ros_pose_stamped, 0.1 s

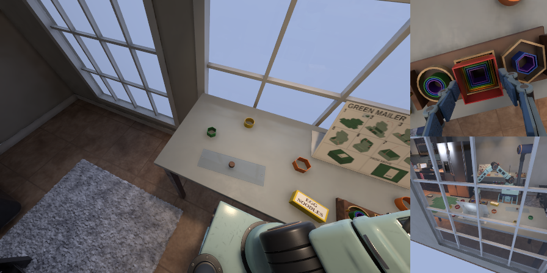R 309 -462 96, 0 1 -100, -2 -100 -1, 74. Base. Camera -14 165 710, 52 24 -82, 41 -91 0
pose: {position: {x: 0.3088, y: -0.4616, z: 0.0955}, orientation: {x: -1.000, y: 0.008, z: -0.002, w: 0.003}}
gripper: {position: 0.0738}
base: {forward: 0.0000, left: 0.0000, turn_left: 0.000}

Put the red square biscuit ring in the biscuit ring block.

pose: {position: {x: 0.3084, y: -0.4607, z: 0.0935}, orientation: {x: -1.000, y: 0.008, z: -0.002, w: 0.003}}
gripper: {position: 0.0636}
